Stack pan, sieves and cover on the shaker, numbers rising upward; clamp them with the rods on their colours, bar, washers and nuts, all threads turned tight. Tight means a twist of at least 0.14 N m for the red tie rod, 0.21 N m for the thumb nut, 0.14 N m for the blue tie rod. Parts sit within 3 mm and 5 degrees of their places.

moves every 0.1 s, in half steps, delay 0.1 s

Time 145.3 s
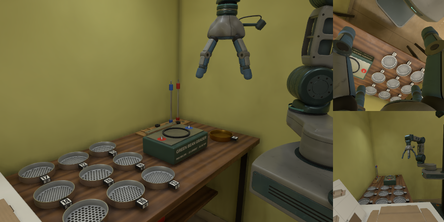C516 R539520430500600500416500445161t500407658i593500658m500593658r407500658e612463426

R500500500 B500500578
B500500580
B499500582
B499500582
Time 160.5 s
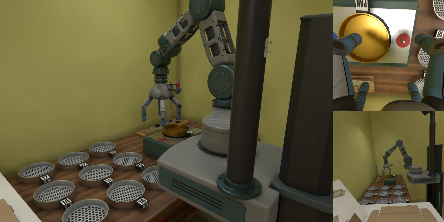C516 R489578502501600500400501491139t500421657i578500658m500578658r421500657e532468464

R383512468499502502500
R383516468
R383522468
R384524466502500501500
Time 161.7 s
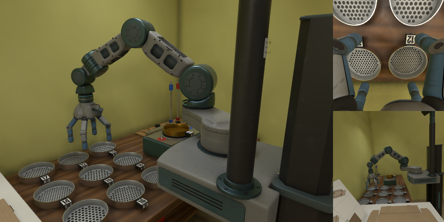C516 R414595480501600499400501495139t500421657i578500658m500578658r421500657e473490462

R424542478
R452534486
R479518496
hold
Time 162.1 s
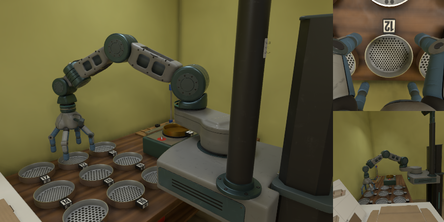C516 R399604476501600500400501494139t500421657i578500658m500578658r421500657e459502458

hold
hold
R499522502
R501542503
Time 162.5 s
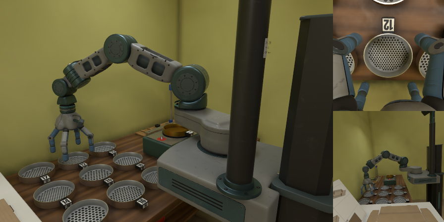C516 R399604476500600500400500494139t500421657i578500658m500578658r421500657e459503458

R501546503
R502538501
R500530500
R500522500
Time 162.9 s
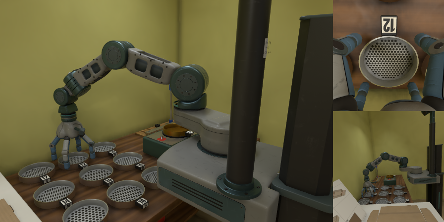C516 R399613476500600500400500494139t500421657i578500658m500578658r421500657e457508459

hold
R500502500
hold
hold
Rt500506500i496500500m500495500r505500500
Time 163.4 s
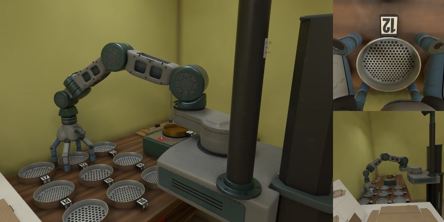C516 R399616476500600500400500494139t500421657i578500658m500578658r421500657e456510459

hold
Rt500506500i496500500m500495500r505500500
Rt500506500i496500500m500495500r505500500
Rt500506500i495500500m500495500r505500500
Rt500506500m500495500r505500500
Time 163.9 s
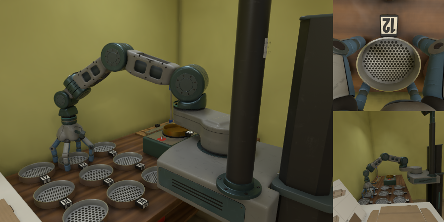C516 R399616476500600500400500494122t500430657i573500658m500571657r428500657e456510459

Rt500500501i495500500m500495500r505500500
Rt500499500i495500500m500500501r505500500
Rt500502500i499500500m500498500r502500500
Rt500509500i490500501m500489501r511500501
Rt500515500i479500500m500478500r521500500
Rt500519499i472500498m500472498r527500498
R500486500
R500464500
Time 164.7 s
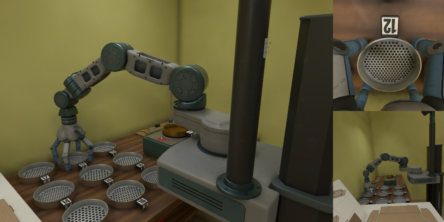C516 R399615476500600500400500494117t500434657i568500658m500569658r433500658e456510459

R511436502i474500499
R526412507m500472498
R547406516
R570414521
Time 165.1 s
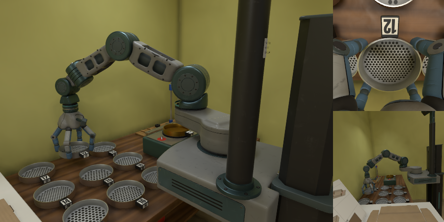C516 R402600477500600500400500494117t500434657i568500658m500570658r433500657e461501459

R588428526
R599438528e590440515
R603448528e590450515
R607456530
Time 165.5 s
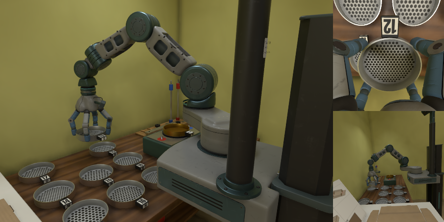C516 R421586483500600500400500494117t500434657i568500658m500570658r433500657e478486461

R607462530
R608468531
R610474532
R613478532i474501499m500473499r525501499
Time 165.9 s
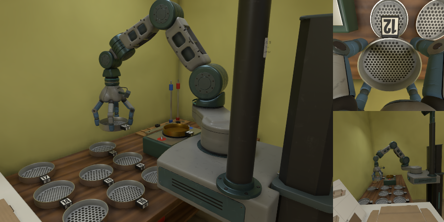C516 R445578490499600500400500494117t500434657i568500658m500570658r433500657e498476463

R613480532i474501499r525501499
R613484532i474501499r525501499
R611488531i474502498m500472498r525502498
R611492531i474502498r525502498
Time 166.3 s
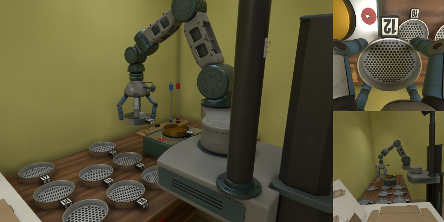C516 R469574497500600500400500494117t500434657i568500658m500570658r434500658e517470463

R613498532i474502499r525502498
R613504532i474502499r525502498
R610512532i474502499r525502498
R604522531i474502499r525502498
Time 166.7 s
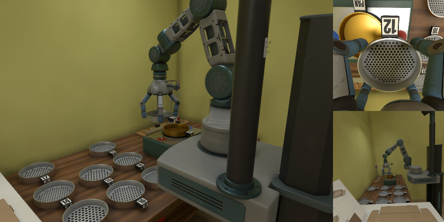C516 R493575504500600500400500494117t500434657i568500658m500570658r434500658e532467462

R582532524i474502499r525502498
R551536513i474502499m501472499r525502498
R522528507i474503499m501472499r525503498
R508514503i474503499m501472499r525503498
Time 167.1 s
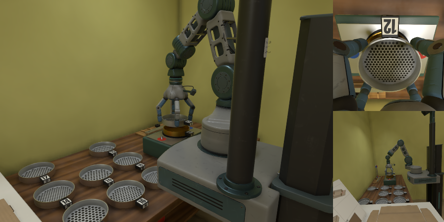C516 R508582508500600500400500494117t500434657i568500658m500570658r434500658e539468464

Ri474503499m501472499r525503498
R500500500i474503498m501472498r525503498
Ri474503498m501471498r524503498
Ri474503499m501472499r525503498
Ri474503499m501472499r525503498
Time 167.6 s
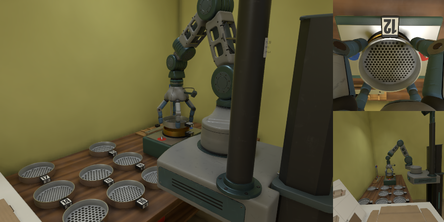C516 R509583508500600500400500494117t500434657i568500658m500570658r434500658e539468465

R501500498i474503499m501472499r525503498
R503504499i474504499m501472499r524503498
R504510500i474504499m501472499r524504498e504506505
R504518500i474504499m501472499r525504498e501510510
R503518499i474504499m501472499r525504498
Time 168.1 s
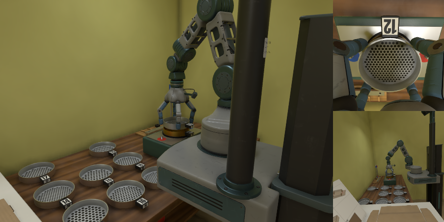C516 R509584508500600500400500494117t500434657i568500658m500570658r434500658e539469466

R498516499i474504499m501472499r524504498
R498510499i474504499m501472499r524504498
Rt500516500i474504499m501472499r524504498
Ri474504499m501471498r524504498
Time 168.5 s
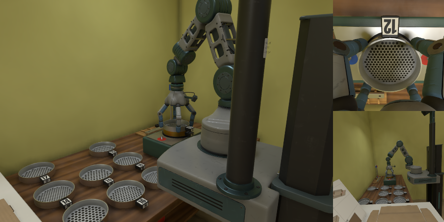C516 R509588508500600500400500494117t500434657i568500658m500570658r434500658e538470468

Ri474504499m501472499r524504498
Ri474504499m501472499r524504498
R500500500t500508500i487502500m501486500r512502500
Rt500500499i500500499m500499500r501500500
Rt500498500i502500500m500502500r498500500
Rt500496500i503500500m500504500r496500500
R500500500t500488500i509500500m500510500r490500500
Rt500489500i510500500m500511500r489500500
Rt500493500i505500500m500505500r492500500
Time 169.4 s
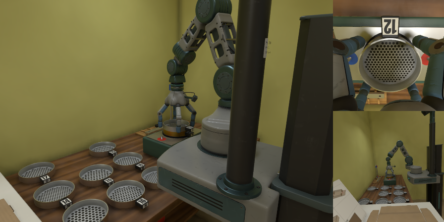C516 R509588508500600500400500494134t500425657i575500657m500577658r426500658e538470468

Rm500499500r497500500
hold
hold
R500474500
R499448494
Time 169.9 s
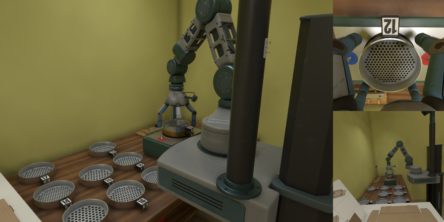C516 R509587508500600500400500494139t500421657i579500657m500579658r421500658e538470468

R491438470
R480444442
R471462412
R466484390
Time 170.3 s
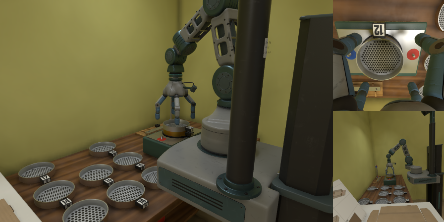C516 R507575500500600501400500495139t500421657i579500657m500579658r421500658e543466458

R464504382498502499500
R464518382e511498476
R463530384e499504490
R466538386e481510488
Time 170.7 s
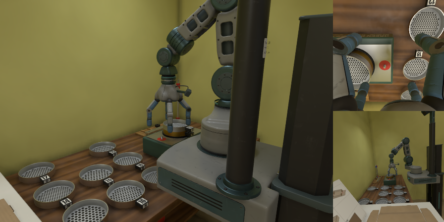C516 R499576475501600501400501496139t500421657i579500657m500579658r421500658e546463449

R464552389e461514487
R466564393
R469576407
R476584426
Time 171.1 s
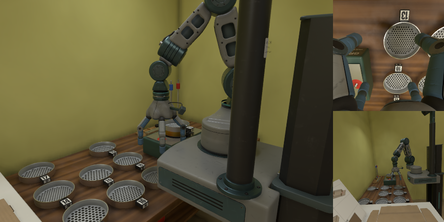C516 R492588452501600501400501496139t500421657i579500657m500579658r421500658e538466446

R485578453
R493560477
R498534492499502502500
hold
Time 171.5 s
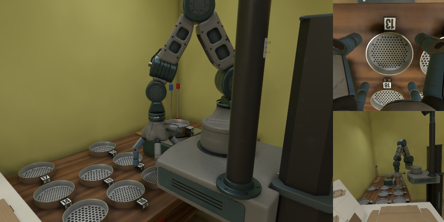C516 R489603443501600500400501496139t500421657i579500657m500579658r421500658e521472444

hold
hold
R500524500
R501544498e463530498
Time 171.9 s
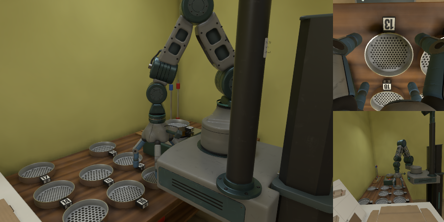C516 R489604443500600500400500496139t500421657i579500657m500579658r421500658e520473444

R498548499e462536497
R500540500
R503532499
R500522500
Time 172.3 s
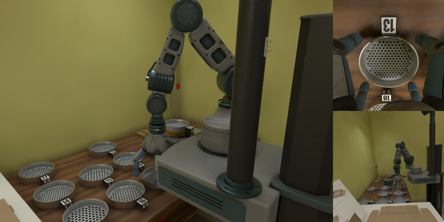C516 R490613443501600500400501496139t500421657i579500657m500579658r421500658e512479443

R500510500
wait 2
Rt500506500i494500500m500496500r504500500
R500500500
Rt500506500m500496500r504500500
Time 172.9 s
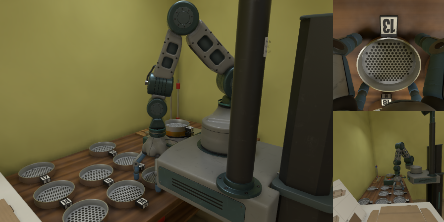C516 R490616443500600500400500496137t500422657i578500657m500578658r422500658e509481443

Rt500506500i494500500m500496500r504500500
Rt500506500i494500500m500496500r504500500
Rt500506500i494500500m500495500r504500500
Rt500501500i499500500m500495500r504500500
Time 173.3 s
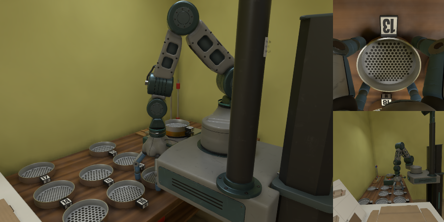C516 R490616443500600500400500496124t500431657i571500657m500573658r427500658e509481443

Rm500500499r504500500
Rm500501500r504500500
Rt500505501i494500501m500495501
Rt500511500i483500500m500484501r514500500
Rt500517500i474500499m500474500r524500500
R500496500t500518499i473500498m500472499r527500499
R500476500
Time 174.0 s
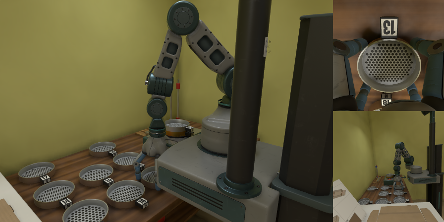C516 R489616443500600500400500496118t500434657i567500657m500570658r431500658e509481443

R501452503
R502424511
R507404523
R514400542
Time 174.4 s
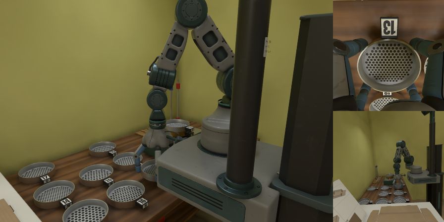C516 R490606444500600500400500496117t500434657i567500657m500570658r432500658e518474444

R517406558
R522416573
R526426586
R528436594
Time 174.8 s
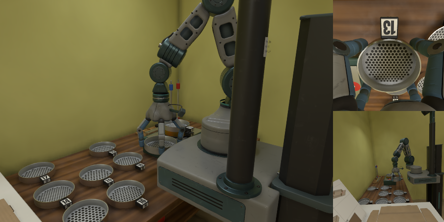C516 R493585455500600500400500496117t500434657i567500657m500570658r432500658e539465446

R527444598
R530456602
R532464606
R533474609
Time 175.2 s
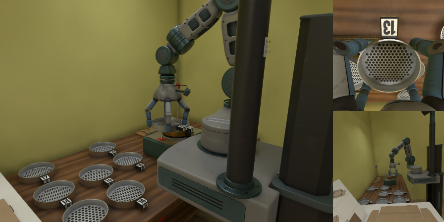C516 R499573476500600499400500496117t500434657i567500657m500570658r432500658e549464448

R533486609
R531504603e491522544
R528522594e487526551
R519534562
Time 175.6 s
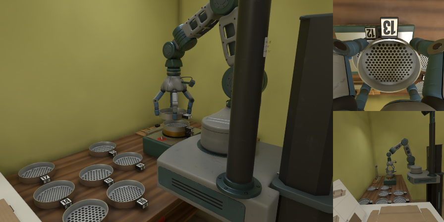C516 R506570499500600499400500496117t500434657i567500657m500570658r432500658e548466455

R507538533
R501526510
hold
hold
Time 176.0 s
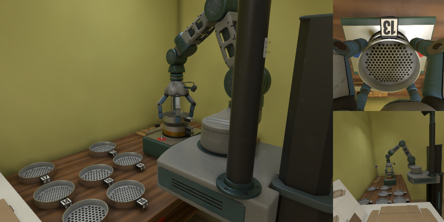C516 R509577508500600499400500496117t500434657i567500657m500570658r432500658e545470463

hold
R500500500500498500500
hold
hold
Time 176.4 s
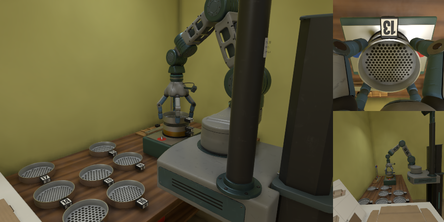C516 R509577508500600500400500496117t500434657i567500657m500570658r432500658e545470462

R504502498
R505510496
R504518498
R500520500
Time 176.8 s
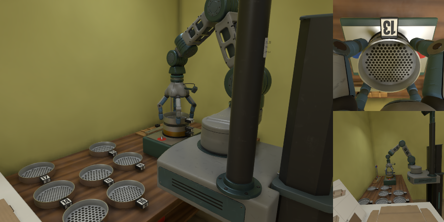C516 R509578508500600500400500495117t500434657i567500657m500570658r432500658e545470463

R500516500
R501510498
Ri474501498m499473499r525501499
R500500500i474501498m499473499r525501499
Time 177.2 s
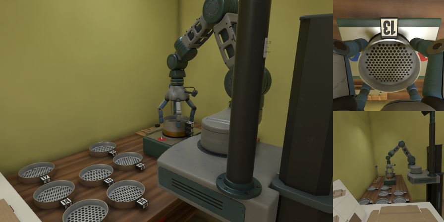C516 R510582508500600500400500495117t500435657i567500657m500570658r432500658e544471464

Ri474501498m499473499r525501499
Ri474501498m499473499r525501499
Rt500508500i487501500m499486500r513501500
Rt500499500i501500500m500499500r501500500
Rt500498500i502500500m500502500r498500500
Rt500496500i504500500m500504500r496500500
Rt500488500i510500500m500510500r490500500
Rt500488500i510500500m500511500r489500500
Rt500493500i507500500m500505500r494500500
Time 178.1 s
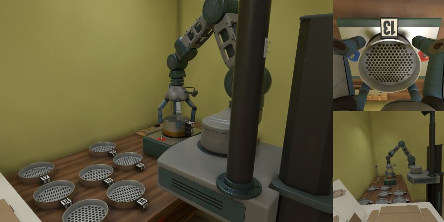C516 R510582508500600500400500495134t500425658i575500658m500578658r425500658e544471464

Ri502500500m500499500r499500500
hold
hold
Rm500499500
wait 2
R500476500
R495450497
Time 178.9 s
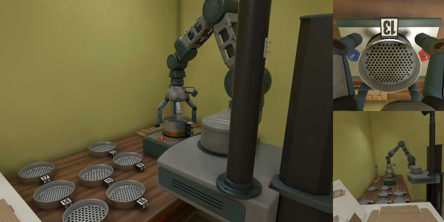C516 R510582508500600500400500495139t500421657i579500658m500579658r421500658e544471464

R479440482
R457444463
R432462442
R416480427
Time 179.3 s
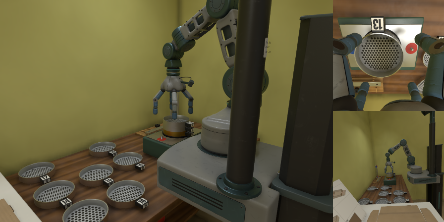C516 R503569503500600500400500496139t500421657i579500658m500579658r421500658e546467458

R408496422
R406506421
R406514421
R409516420
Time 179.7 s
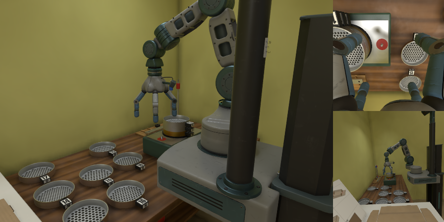C516 R483569485501600500400501496139t500421657i579500658m500579658r421500658e538466455

R408520422
R409524423e432518495
R409526423e428522490
R412526422
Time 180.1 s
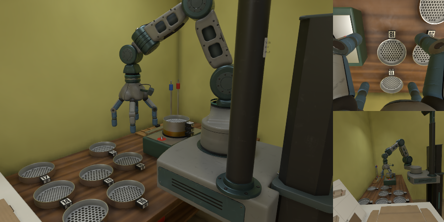C516 R464574468501600500400501496139t500421657i579500658m500579658r421500658e524468453

R409528423499498502500
R409532423
R411534424
R411536424
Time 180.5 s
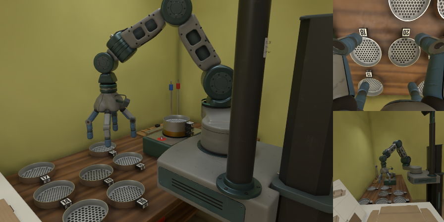C516 R444580451501600500400501495139t500421657i579500658m500579658r421500658e506473449

R411536424
R413538425e417548466
R414542426
R416546427
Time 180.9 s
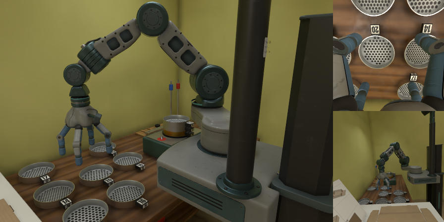C516 R425589435501600500400501495139t500421657i579500658m500579658r421500658e486482442

R417550430
R425552435
R446548454501498503500
R468538472
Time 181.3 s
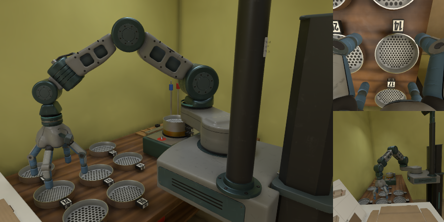C516 R409600420501600500400501495139t500421657i579500658m500579658r421500658e468493433

R485522490
hold
R500500500
hold
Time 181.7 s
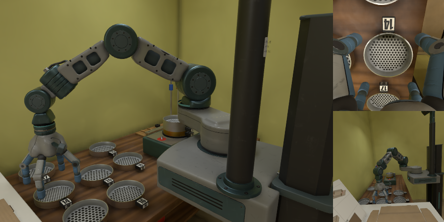C516 R405604418500600500400500494139t500421657i579500658m500579658r421500658e463498430

hold
hold
R501522503
R501542503
R500548500
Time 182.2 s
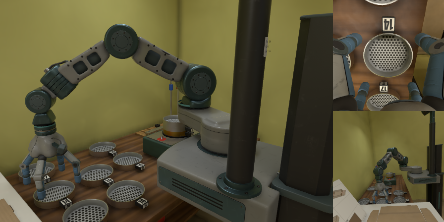C516 R406605418500600500400500494139t500421657i579500658m500579658r421500658e463499430

R500538500
R500528500
R502522501
hold
